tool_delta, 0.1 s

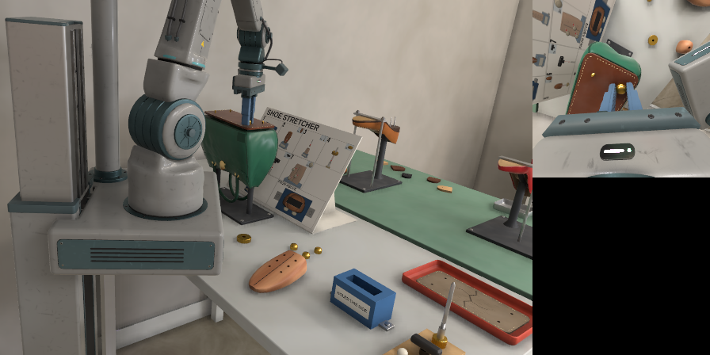R -27 268 1255, 1 100 0, -33 0 -94, 19. Base. Camera 555, 3 32 95, 100 -9 0

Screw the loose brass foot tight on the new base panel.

R500500499501500562481 B500500500
